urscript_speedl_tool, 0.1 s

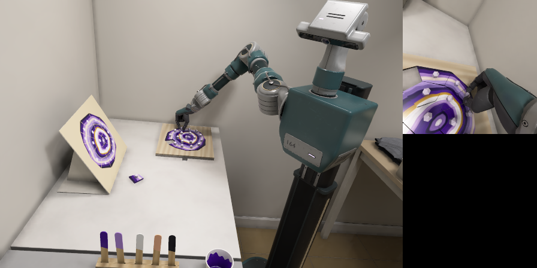R -38 676 1335, -1 100 -1, -85 0 53, 4, tips 15 32 124, 16 59 125, 7 45 63, -10 42 56, -22 42 51. Base. Camera 1512, 5 47 88, 99 -10 0

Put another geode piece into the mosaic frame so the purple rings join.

speedl(in_tool([-0.003, 0.000, -0.039, 0.00, 0.00, 0.00]), a=5)
rq_move(233)
set_thumb([0.000, -0.010, 0.000])
set_index([0.000, 0.000, 0.000])
set_middle([0.000, 0.000, 0.000])
set_ring([0.000, 0.000, 0.000])
set_little([0.000, 0.000, 0.000])
set_base([0.000, 0.000, 0.00])
